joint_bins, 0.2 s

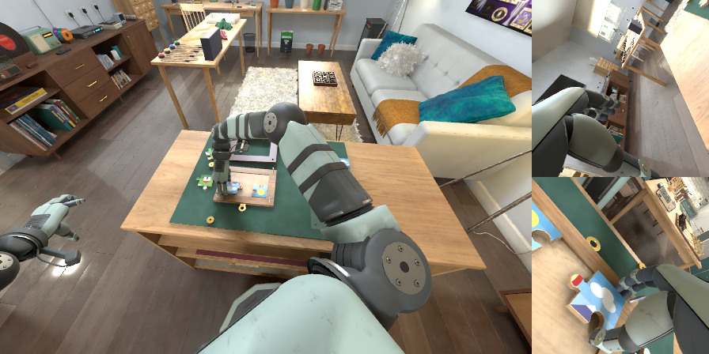R joints 108 10 25 60 4 -77 -137, 522 -132 37, 0 0 -100, -75 66 0, 51, tips 13 7 105, 20 71 105, 6 71 105, -8 36 47. L joints 135 -10 -40 118 -59 34 -37, 559 263 161, 44 4 -90, -84 38 -39, 81, tips 13 10 103, 18 -89 104, 3 -89 105, -11 -90 102. Torso joints 674. Base. Head -34 52. Camera 118 -41 600, 51 -34 -79, -56 -83 0

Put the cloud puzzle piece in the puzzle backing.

128 128 128 128 128 128 128 115 128 126 128 128 129 128 128 129 128 128 128 128 128 128 128 128 128 128 128 255 128 128 128 128 128 128 128 128 128 128 128 128 128 128 128 128 128 128
